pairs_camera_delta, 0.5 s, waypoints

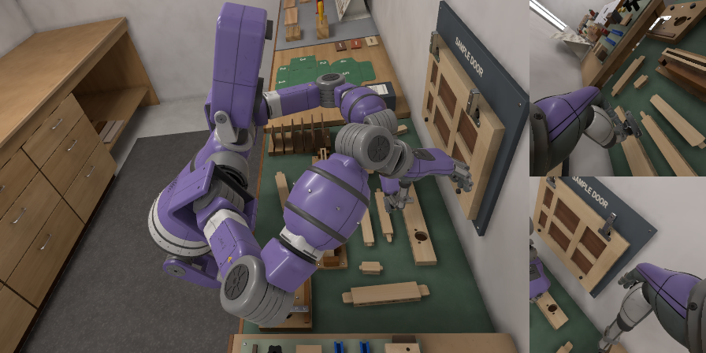R 319 30 689, 37 68 64, 90 -42 -7, 96, tips 15 -12 123, 21 106 124, 4 106 125, -13 107 122. L 367 65 994, 44 60 67, 7 -76 64, 4, tips 16 -34 124, 16 -60 125, 6 -45 63, -10 -43 56. Base. Camera 908, -19 -72 -67

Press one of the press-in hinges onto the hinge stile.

R: position x=+0 y=+0 z=+0 thumb thumb_x=+0 thumb_y=+0 thumb_z=+0 index index_x=+0 index_y=+0 index_z=+0 middle middle_x=+0 middle_y=+0 middle_z=+0 ring ring_x=+0 ring_y=+0 ring_z=+0 | L: position x=+67 y=-126 z=+130 rotation rx=-0.8 ry=-0.2 rz=+0.1 grip=-4 thumb thumb_x=+4 thumb_y=-31 thumb_z=-15 index index_x=+7 index_y=+32 index_z=-17 middle middle_x=+0 middle_y=+0 middle_z=+0 ring ring_x=+0 ring_y=+0 ring_z=+0 | base forward=+0 left=+0 turn_left=+0.0
